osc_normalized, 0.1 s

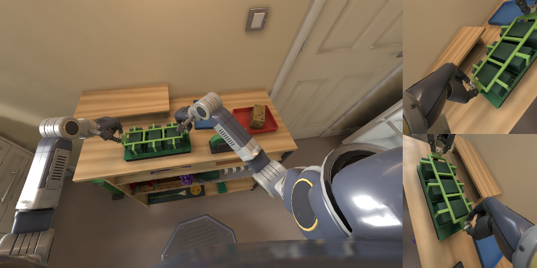R 518 -61 122, 0 1 -100, 84 55 1, 4, tips 6 31 123, 17 57 125, 7 44 66, -10 41 59, -21 40 53. L 552 216 122, 0 0 -100, -87 49 0, 2, tips 22 -35 124, 16 -60 125, 7 -44 66, -9 -41 58, -21 -40 53. Base. Head -16 56. Camera 103 -18 694, 53 -15 -83, -27 -96 0

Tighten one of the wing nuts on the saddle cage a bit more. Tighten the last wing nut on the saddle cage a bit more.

[0.002, 0.002, 0.000, 0.004, -0.001, -0.143, 1.00, 0.001, 0.008, -0.001, 0.000, -0.007, 0.000, 0.000, 0.000, -0.006, 0.000, 0.000, 0.000, -0.002, 0.006, -0.008, -0.003, 0.005, 0.000, 0.001, -0.001, -0.155, 1.00, 0.000, 0.000, 0.000, 0.000, 0.000, 0.000, 0.000, 0.000, -0.006, -0.006, -0.005, -0.003, 0.000, 0.000, 0.000, 0.000, 0.000, 0.000, 0.000, 0.000]
